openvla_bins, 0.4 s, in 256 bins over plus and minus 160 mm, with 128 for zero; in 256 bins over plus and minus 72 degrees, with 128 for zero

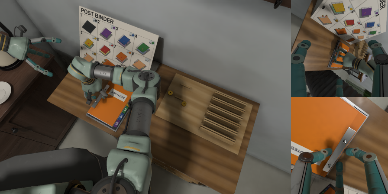R -236 -14 908, 6 41 91, -88 -42 24, 37, tips 0 -29 147, 22 13 147, -22 13 147. L -407 -173 774, 71 16 68, 55 -72 -41, 142, tips 0 82 147, 71 -41 147, -71 -41 147. Base. Camera 866, -3 -40 -92

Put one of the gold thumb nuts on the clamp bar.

128 127 125 128 128 128 65 128 129 128 128 128 128 128 128 128 128 128 128 128 128 128 255 128 128 128 128 128 128 128 128 128 128 128 128
